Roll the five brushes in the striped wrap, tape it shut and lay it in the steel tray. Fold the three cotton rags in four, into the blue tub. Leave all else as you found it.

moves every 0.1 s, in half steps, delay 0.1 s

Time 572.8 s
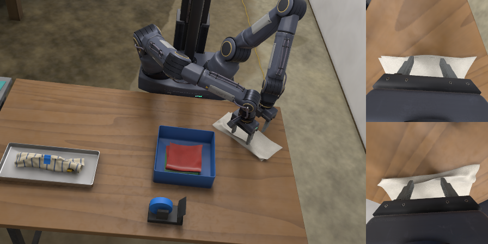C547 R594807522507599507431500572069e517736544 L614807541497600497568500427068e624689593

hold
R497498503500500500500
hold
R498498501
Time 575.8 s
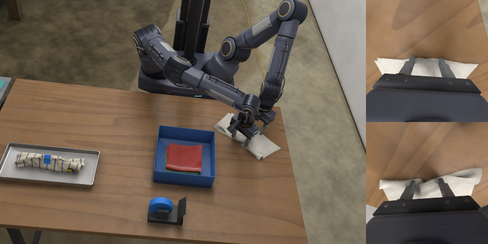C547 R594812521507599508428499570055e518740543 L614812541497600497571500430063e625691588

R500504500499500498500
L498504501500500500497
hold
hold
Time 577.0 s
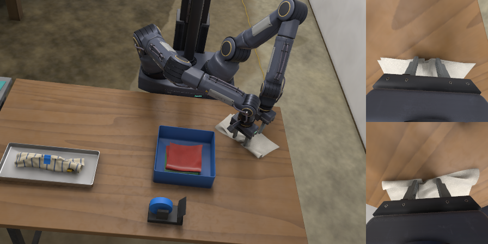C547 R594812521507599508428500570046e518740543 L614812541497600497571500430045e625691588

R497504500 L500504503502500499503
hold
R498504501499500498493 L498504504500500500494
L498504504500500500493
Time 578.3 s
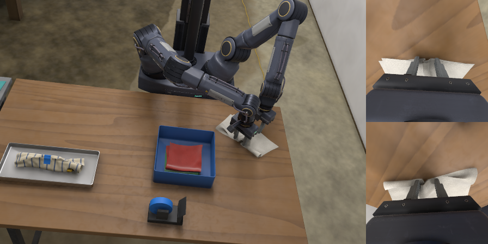C547 R594812521507599508429499570032e518740543 L614812541497600497571500430034e625691588

L498504501500500500497
hold
hold
R498504501500500500490
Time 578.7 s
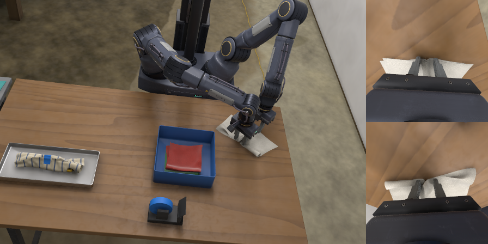C547 R594812521507599507429500570032e518740544 L614812541497600497571500430031e625691588

R498504501500500500490 L498504504
R497506500499500498490 L498504504502500499493
hold
L500504503500500500497
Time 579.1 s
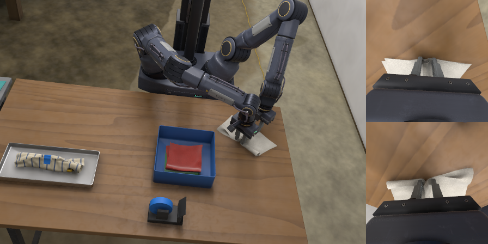C547 R594812521507599507429500570023e518739543 L614812541498600497571500430024e625691588

R500506500500500500514
R500506500500500500494 L500504503500500500493
R497506500
hold
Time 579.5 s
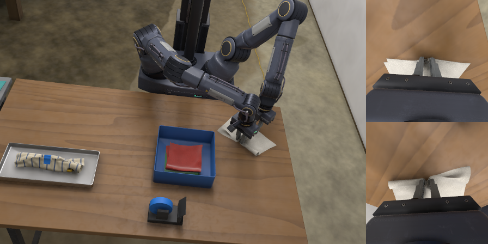C547 R594812521507599508429500570016e518739544 L614812541497600497571500430016e625691588

hold
R497506500500500500494 L500504503502500499494
hold
R496506501500500500497 L500504503500500500497
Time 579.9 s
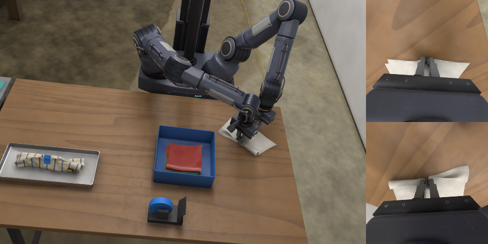C547 R595812521508599508429500570012e518740543 L614812541498600497571500430011e625691588

hold
R497506503498500501500 L498504504
R496506501498500501496 L498504504502500499497
hold
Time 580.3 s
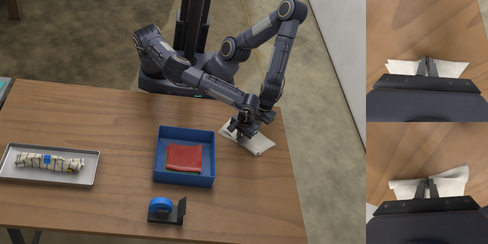C547 R595812521508599507429501570011e517739543 L614812540498600497571499430004e625691588

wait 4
L498502504
R496504501
R496502501 L498500504
R497500503500500503496 L498498504
R497496503 L498494504
R496494501 L498490504
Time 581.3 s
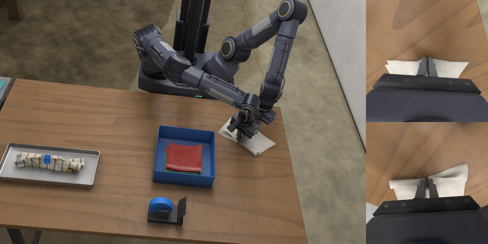C547 R595811521507599507429500570009e518739544 L614812541498600497571500430004e625691589

R496490501500500500497 L498486501
R497488500 L498484501
R497482500500500500497 L498480501
R498474501 L500474503
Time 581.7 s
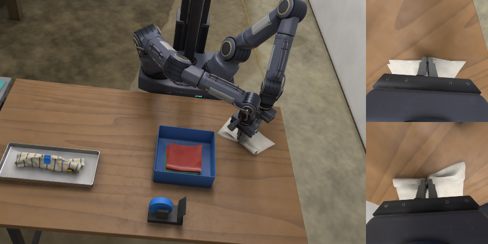C547 R594808521508599508428500570006e517738544 L614809541498600497571500430004e624689591

R498470501 L500470503
R497472503 L498470501
R498476501 L498476501
R498482501 L500482503
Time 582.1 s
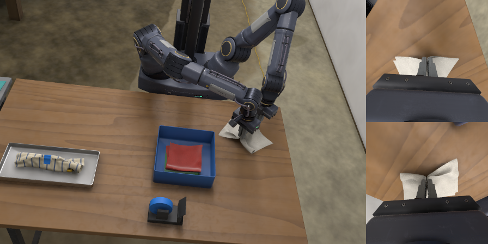C547 R594803521508599508428500570005e517735545 L613803541498600497571500430004e623687596

R498490501 L500490503
hold
hold
hold
R497490500498500501500 L498490501498500501500
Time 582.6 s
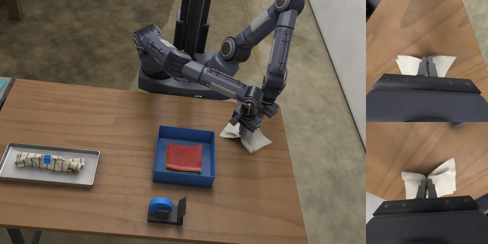C547 R594802521507599508428500570005e517734545 L614802541498600497571500430004e622687597

R497480500 L498482501
R498470501497500503500 L500470503498500501500
R497464503497500503500 L497462503497500503500
R497456503497500503500 L500456503
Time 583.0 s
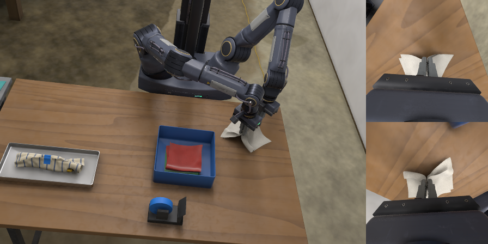C547 R594797521506600507428500570005e518731546 L614797541496600496571500430004e621685602

R497456503497500503500 L500456503498500501500
R497458503 L498456501
R497456503498502501500 L497456503500502500500
R495456504e500490506 L497458505
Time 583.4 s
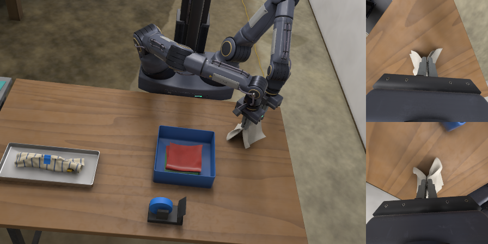C547 R594788521505600505428500570005e519727549 L614788541495600495571500430004e618683608

R494456505500502500500 L497456505500502500500
R492464506500504500500 L495462507500502500500
R488468510500504500500 L492468506500504500500
R475476516500512500500 L481474508500512500500
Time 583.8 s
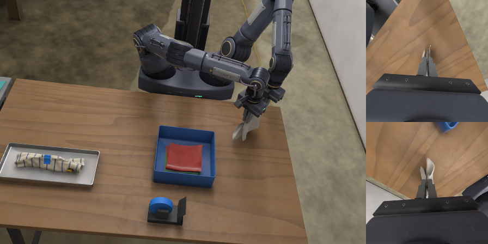C547 R593779522505600505430500572005e518724550 L613779542495600495570500429004e616682614

R457478521500520500500 L468480512500520500500
R434482530500524500500 L448484516500524500500
R416486537500526500500 L432486516500526500500
R405490536500526500500 L422488514500526500500
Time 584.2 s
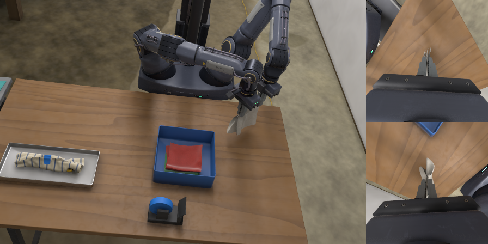C547 R583775527506600504441501581005e502715550 L604775544494600496558500419004e615682617

R405494531501524502500e405464512 L423492511500524500500
R404496526501526502500e406470517 L420496505500526500500
R405498521501528502500 L418498499500528500500
R402498518500528500500 L414500492500528500500
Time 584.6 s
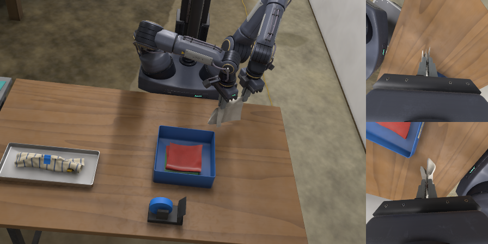C547 R563774533506600502458501591005e482707554 L587774545494600497542500409004e616682612

R402498515500528500500 L413500487500526500500
R410500511501528502500 L418498483500528500500
R420500508501526502500 L426498481500526500500e501514431
R429498500500522500500 L434500475498522501500
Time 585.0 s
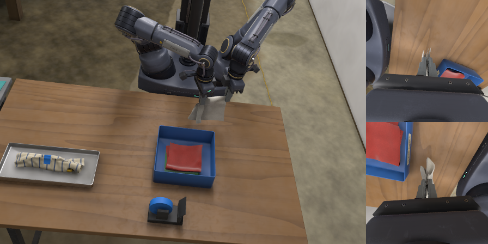C547 R543774536507600501478500597005e466701564 L570774542494600498522500402004e617684598

R435498492500516500500 L440500470500516503500
R443498483501514502500 L446498464500514500500
R448500476501514502500 L448500458500514500500
R453500472500514500500e474504509 L454500458498514501500
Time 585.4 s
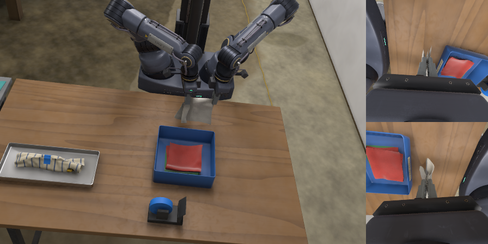C547 R528774532507600501492500600005e458699570 L555774533493600500508500400004e614688583

R460498474500514500500e478506505 L460500463498514501500
R470498481500514500500 L471498472500514500500
R481498487498512501500 L482498481500512500500
R490498495498508501500 L492498491
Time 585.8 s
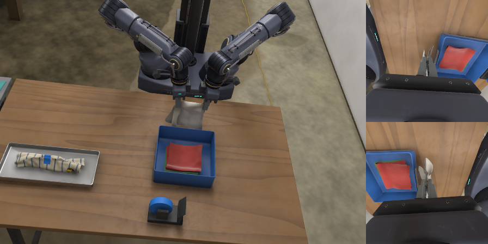C547 R522774528507600500500500600005e454699571 L549774527493600500499500400004e610691574

R497498500
hold
L501500502500502500500
hold
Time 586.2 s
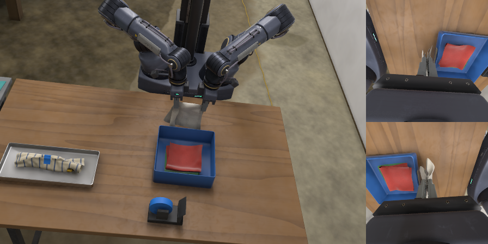C547 R521774527507600500503500600005e454699572 L548774526493600500497500400004e610692574

hold
hold
hold
R501500502 L501498502
